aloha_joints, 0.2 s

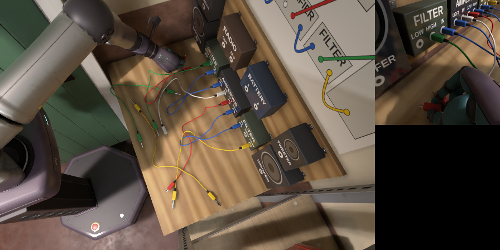R joints -28 81 19 72 77 -60 16, 625 279 40, 60 23 -77, 36 -93 0, 2, tips 15 34 124, 17 57 126, 7 44 65, -10 41 58, -21 40 53. Torso joints 840. Base. Camera 404 -234 892, 15 27 -95, 92 -38 4
[-0.492, 1.420, 0.329, 1.265, 1.339, -1.040, 0.288, 0.02, 0.015, 0.034, 0.124, 0.017, 0.057, 0.126, 0.007, 0.044, 0.065, -0.010, 0.041, 0.058, -0.021, 0.040, 0.053, 0.840, 0.000, 0.000, 0.000]

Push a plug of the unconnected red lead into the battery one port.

[-0.486, 1.387, 0.334, 1.298, 1.345, -1.046, 0.285, 0.00, 0.016, 0.043, 0.122, 0.018, 0.046, 0.123, 0.007, 0.044, 0.063, -0.010, 0.042, 0.056, -0.021, 0.041, 0.052, 0.840, 0.000, 0.000, 0.000]
